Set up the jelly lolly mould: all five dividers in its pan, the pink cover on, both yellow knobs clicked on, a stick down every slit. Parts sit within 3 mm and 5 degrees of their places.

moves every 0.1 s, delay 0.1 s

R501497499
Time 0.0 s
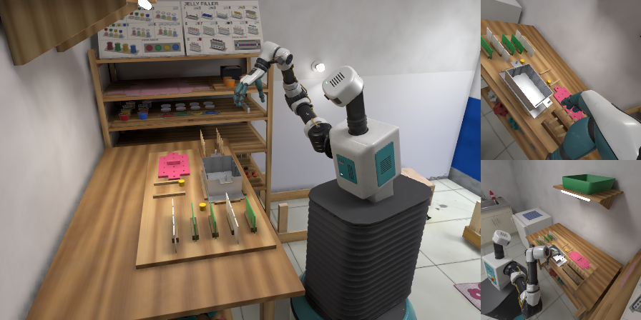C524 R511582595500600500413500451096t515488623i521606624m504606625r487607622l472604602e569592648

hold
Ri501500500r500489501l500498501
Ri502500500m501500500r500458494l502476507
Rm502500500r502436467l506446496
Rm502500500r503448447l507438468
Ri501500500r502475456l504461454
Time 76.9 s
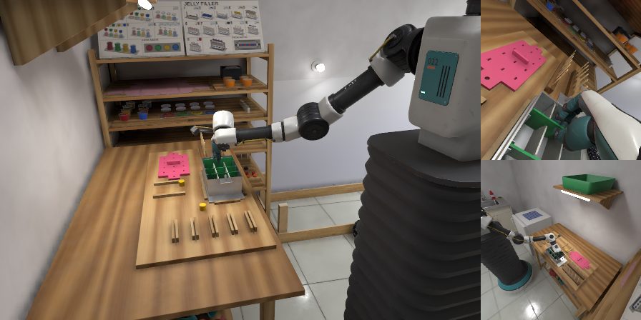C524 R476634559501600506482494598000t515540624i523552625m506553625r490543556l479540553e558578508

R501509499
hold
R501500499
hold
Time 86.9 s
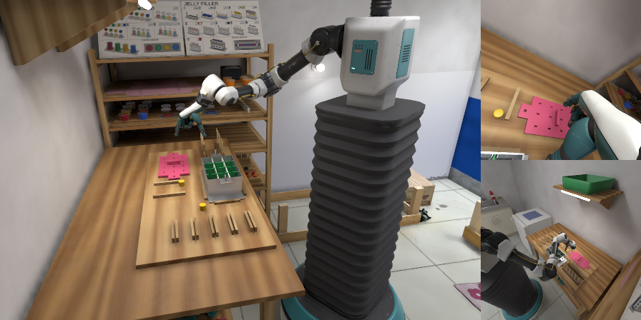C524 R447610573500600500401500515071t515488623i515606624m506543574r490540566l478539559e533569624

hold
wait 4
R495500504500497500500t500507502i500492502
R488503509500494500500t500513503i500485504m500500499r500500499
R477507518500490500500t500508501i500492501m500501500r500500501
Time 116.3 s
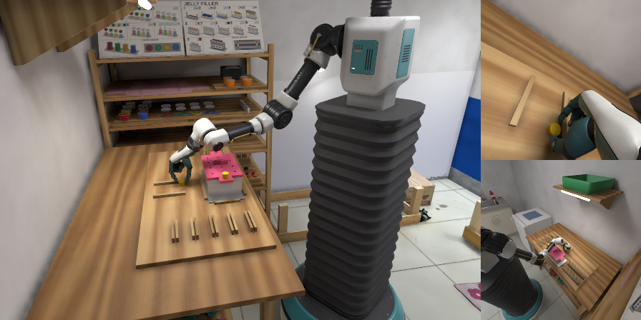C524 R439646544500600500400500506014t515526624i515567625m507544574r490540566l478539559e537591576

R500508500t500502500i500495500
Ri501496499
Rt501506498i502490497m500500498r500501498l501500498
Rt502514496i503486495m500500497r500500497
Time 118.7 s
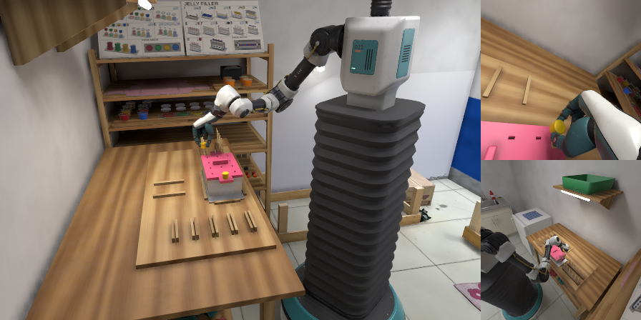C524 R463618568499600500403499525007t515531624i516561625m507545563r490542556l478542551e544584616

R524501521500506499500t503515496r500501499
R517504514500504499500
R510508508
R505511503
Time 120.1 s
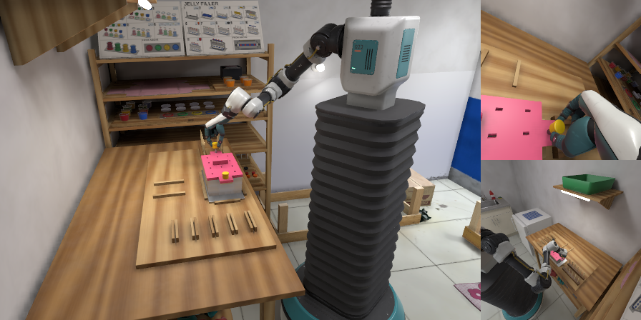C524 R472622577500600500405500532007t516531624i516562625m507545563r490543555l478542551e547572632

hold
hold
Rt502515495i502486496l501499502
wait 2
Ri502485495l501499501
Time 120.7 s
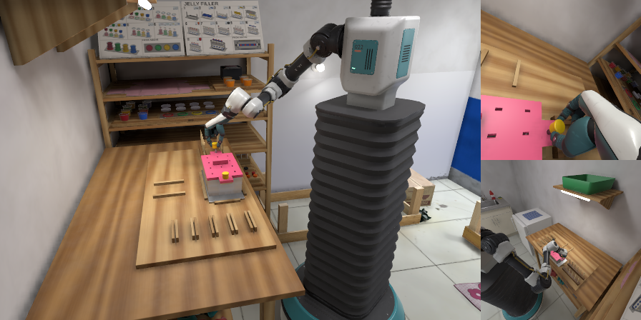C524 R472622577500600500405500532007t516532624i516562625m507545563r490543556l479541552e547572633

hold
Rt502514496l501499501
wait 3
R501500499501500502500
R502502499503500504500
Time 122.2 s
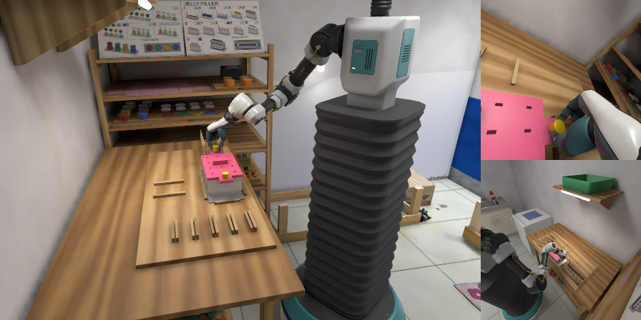C524 R473626577495600504405495532007t516532624i516562625m507545563r490543556l479540553e553581628

R501503499
R501502499
hold
hold
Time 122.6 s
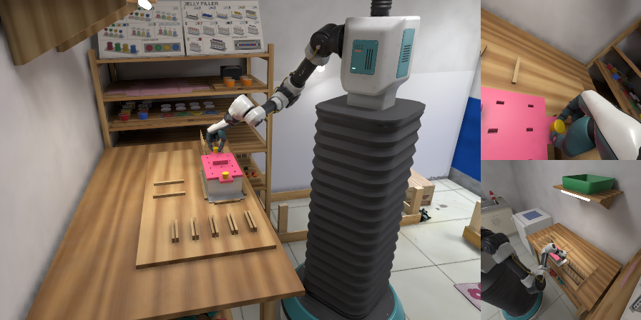C524 R473628577495600504405494532007t516532624i516562625m507545563r490543556l479540553e554582627

Rt501509497i501490497l500499501
Rt500502499i500498499l500499500
Rt500498500i500502500l500501500
Rt500497500i500504500l500501500
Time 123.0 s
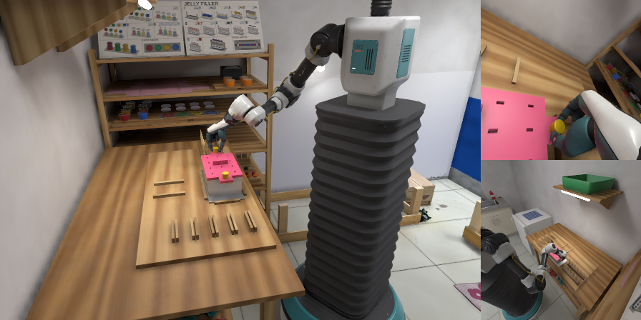C524 R473628577495600504405494532008t516531624i516563625m507545563r490543556l479539553e554582627

Rt500494500i500507500m500500501r500500501
Rt500492500i500507500m500499505r500497503l501499503
Rt499494500i499505500m500500506r500498506l501499504
Rm499500506r500499504l500500503
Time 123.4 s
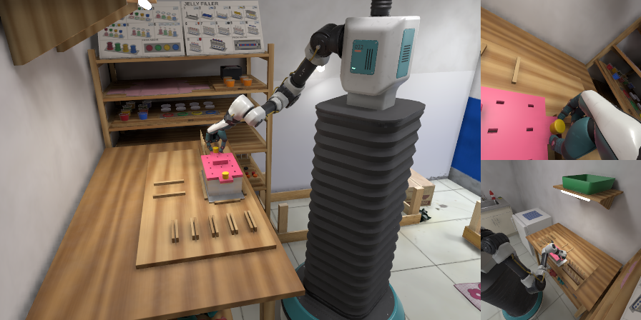C524 R473628577495600504405495532017t516525624i516569625m507545564r490542557l478540554e554582627

Rm499500506r500500507l500500503
R500498499
R500496499m500499504
R500489498t500500501m500500502l500500501
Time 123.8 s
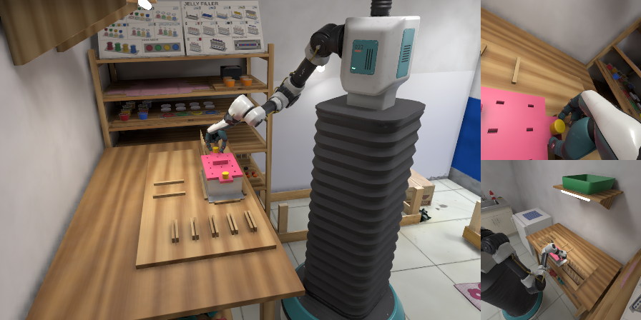C524 R473628577495600504405495532021t515522624i515572625m506544572r490541565l478539558e554582627

R499483499m500500501
R495481500500500499500
R491485502499500498500l501500501
R485492503497500497500
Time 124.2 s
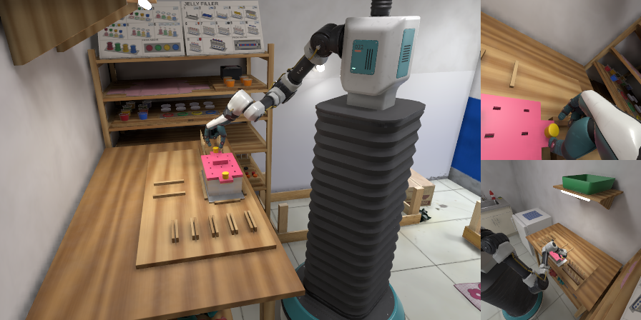C524 R472622577496600503405495532021t515522625i515572625m506544574r490541565l478539559e550577630

R484499503497501496500
R488505502
R495509499499500499500
R500511498
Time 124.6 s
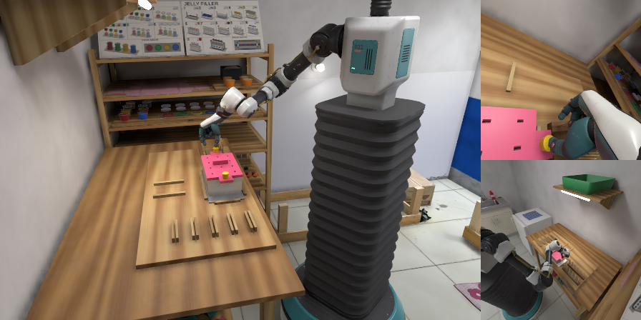C524 R466623579500600500405500533021t515522625i515572625m506544574r490541566l479539560e544571632

R502511499
R501511501
hold
hold
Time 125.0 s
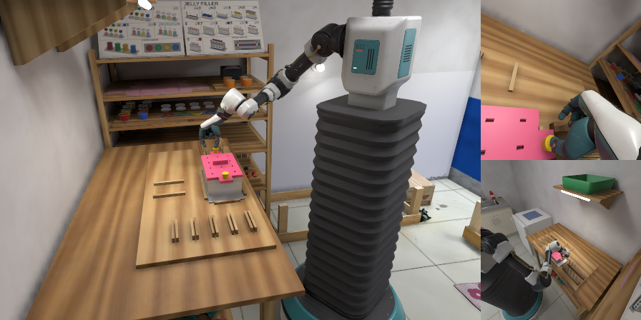C524 R467623578500600499405500532019t513523624i515572625m506544574r490541566l479539560e545573630

Rt503499501
hold
R501506501t504499501
R501500501
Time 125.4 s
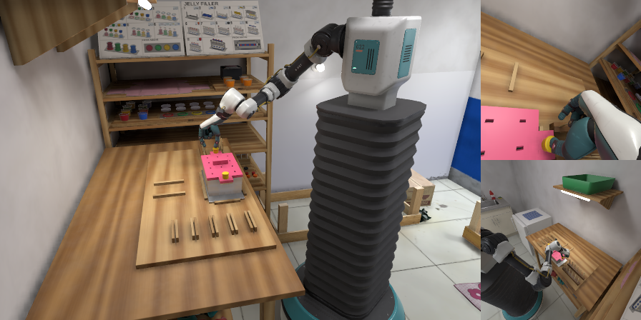C524 R466624578501600499405501531020t513522624i515572625m506544574r490541566l479539560e544573631

R501494500t504499501
R500487497
R499484492t500501500
R497486488501498501500t498501499
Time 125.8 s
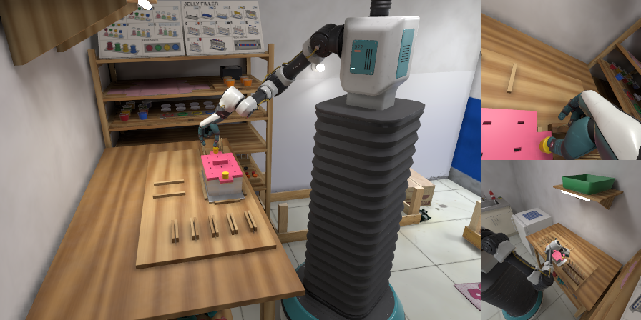C524 R466621578500600500405500532021t517521625i515572625m506544574r490541566l479539560e543570632

R495491485500495500500
R493494484500490500500
R489496478500486500500
R485497469500483501500
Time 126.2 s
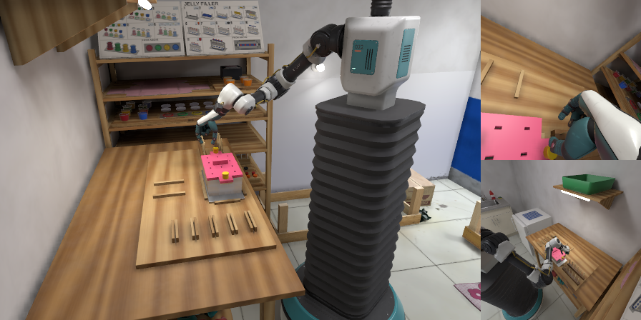C524 R464618573500600500403500523020t515523624i515572625m506544574r490541566l479539560e542573628

R481496461500482501500
R480495456500480501500
R480495456500480500500
R480496456500480500500
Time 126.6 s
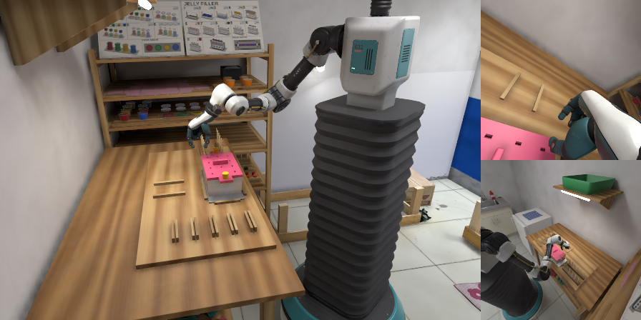C524 R456617558500600500400500498020t515522624i515572625m506544574r490541566l479539560e541584614

R481496460500481501500
R482496463500482501500
R486496470500485501500
R491497478500490501500
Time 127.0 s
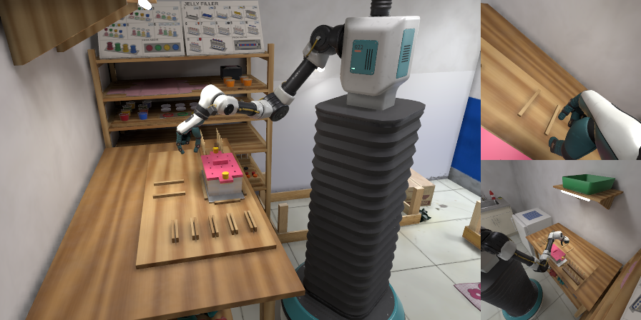C524 R449616542500600500404500473020t515522624i515572625m506544574r490541566l479539560e537588596

R496497488500494501500
hold
hold
hold
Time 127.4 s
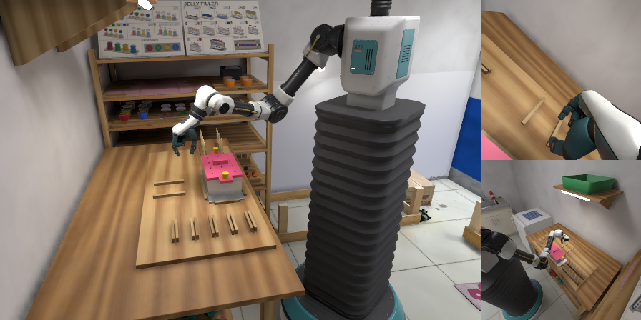C524 R447616538500600500406500466020t515522624i515572625m506544574r490541566l479539560e535588589

hold
hold
R502499501
hold
hold
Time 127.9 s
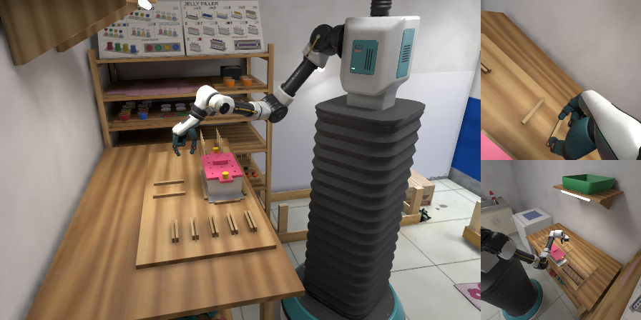C524 R447616538499600500406500466020t515522624i515572625m506544574r490541566l479539560e535588590

hold
B498500499
B490499496
B476498489
B461497483
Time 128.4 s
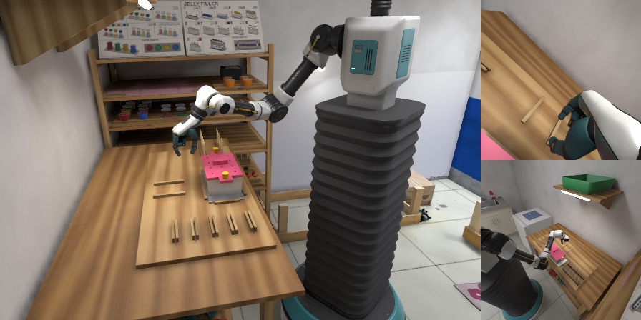C524 R447616539500600500406500466020t515522624i515572625m506544574r490541566l479539560e536588591

B449497477
B441496474
B438496472
R500498497 B439496473
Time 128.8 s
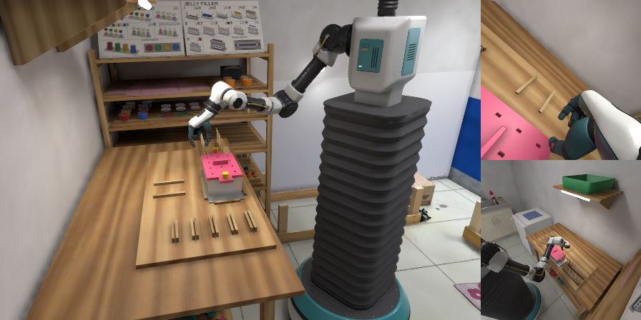C524 R461616565499600500404500472020t515522624i515572625m506544574r490541566l479539560e552588612

B445497475
B456497480
B469498486
B484499493
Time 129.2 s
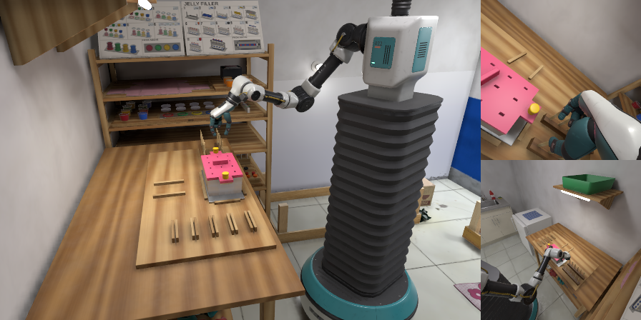C524 R479615593499600500402499479020t515522624i515572625m506544574r490541566l479539560e572588631

hold
hold
hold
hold
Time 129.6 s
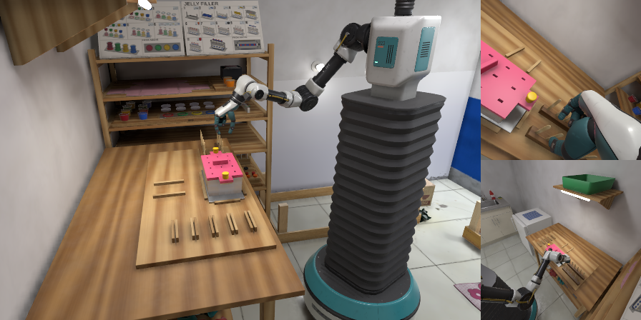C524 R481616597500600500402500481020t515522624i515572625m506544574r490541566l479539560e576588634

hold
hold
hold
hold
